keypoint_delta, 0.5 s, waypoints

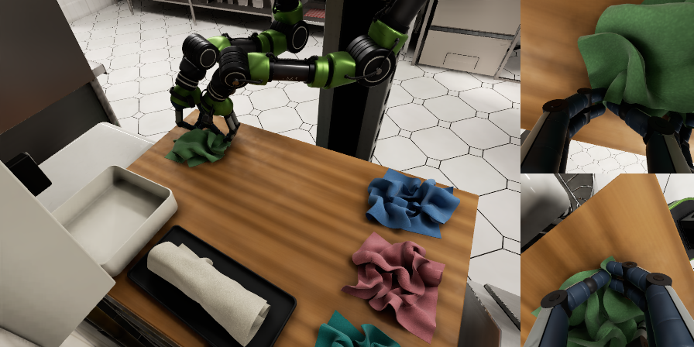R -247 586 771, 0 100 2, 86 -1 52, 0, tips 0 -6 142, 12 7 144, -12 7 144. L -150 581 715, 2 100 -1, -94 3 34, 0, tips 0 8 143, 12 -8 145, -12 -9 145. Base. Camera 600, -5 72 69, 100 7 0

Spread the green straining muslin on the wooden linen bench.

R500502500500501500500500500t500518490i500484493m500484493 L501502499498500498498500498t500480489i500518492m500517493 B500500500
